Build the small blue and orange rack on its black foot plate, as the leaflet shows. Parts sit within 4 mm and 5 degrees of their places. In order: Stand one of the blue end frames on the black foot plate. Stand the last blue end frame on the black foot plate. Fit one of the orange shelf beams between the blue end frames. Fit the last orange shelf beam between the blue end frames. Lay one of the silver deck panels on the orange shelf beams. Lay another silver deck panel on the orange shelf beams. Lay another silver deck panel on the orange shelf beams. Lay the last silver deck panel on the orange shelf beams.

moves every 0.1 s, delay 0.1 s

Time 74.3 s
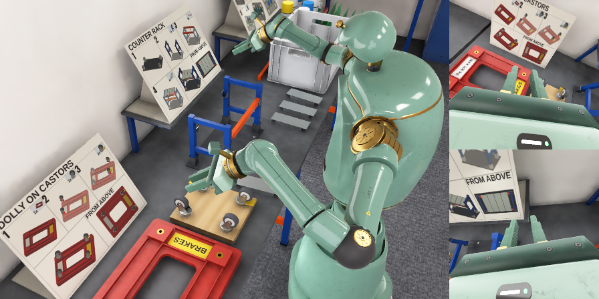C540 R518696637422557525531501595026e618702647 L484692442419558513516500599027e575681384

R512518530501522500500e504509496
R514521534501524500500e504510496
R516522536501525500500e503510495
R517524537500526500500e501512494
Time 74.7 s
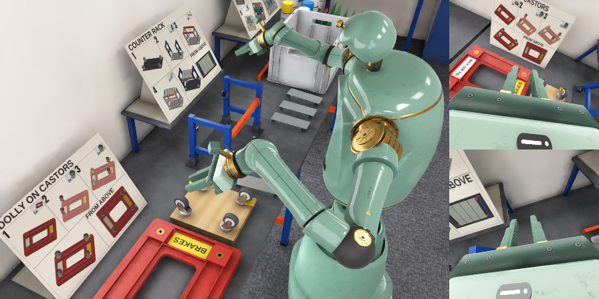C540 R523704650433557548558500581026e620706645 L484693442419558513516500599027e575681384

R517524538500526500500e498513493
R518524538500526500500e496514492
R518525538501526499500
R519525538501526499500
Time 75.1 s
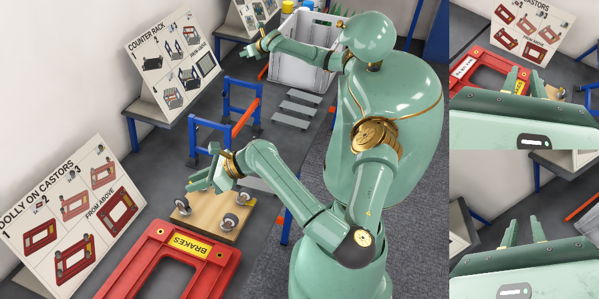C540 R529714666454557568583501555026e619712643 L484692442419558513516500599027e575681384

R519525537500526500500
R519524536500526500500
R519524536500526500500
R519525534501525500500
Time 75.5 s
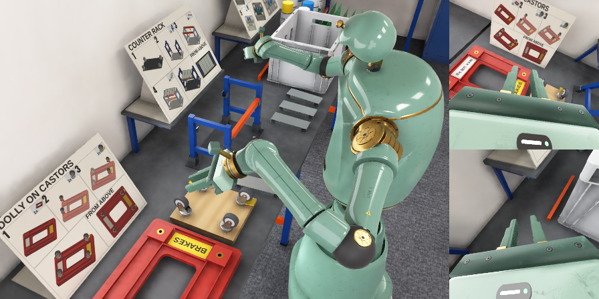C540 R537724681482558580598501521026e614716639 L484692442419558513516500599027e575681384

R519524533501525500500
R517522530500523499500
R515521527500521499500
R513520522500519500500
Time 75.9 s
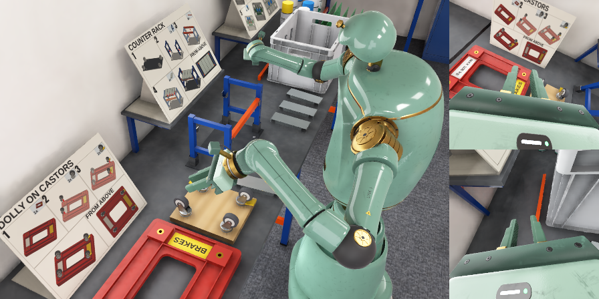C540 R544734695511558581599500487026e607718636 L484692442419558513516500599027e575681384

R512519519500517500500
R510520516500513500500
R508521513500510500500
R506519509500506501500
